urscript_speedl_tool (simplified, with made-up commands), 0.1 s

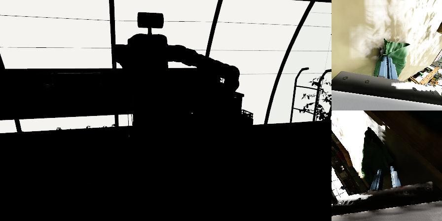R 143 456 1360, -38 71 -60, 38 71 59, 21. L 161 448 1194, -58 81 -13, -79 -59 -18, 2. Base. Camera 1282, 0 23 97, 100 -1 0

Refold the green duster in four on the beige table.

right: speedl(in_tool([0.005, -0.015, 0.024, 0.00, 0.00, 0.00]), a=5)
right: rq_move(207)
left: speedl(in_tool([0.000, 0.000, 0.000, 0.00, 0.00, 0.00]), a=5)
left: rq_move(255)
set_base([0.000, 0.000, 0.00])
